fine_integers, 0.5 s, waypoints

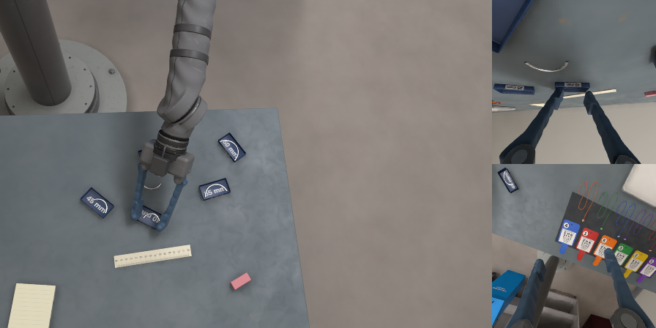R 420 -341 207, 0 0 -100, 2 -100 0, 124. L 755 -75 27, 46 -61 -65, 86 48 15, 44. Camera 982 -226 1110, -18 34 -92, 60 78 17
42012,-34094,20652,31407,354,-46,12400,75464,-7466,2693,12352,19436,-3814,4370

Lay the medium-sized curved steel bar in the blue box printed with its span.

42009,-34098,20651,31407,353,-47,12400,75487,-7465,3802,12748,20071,-3566,4437
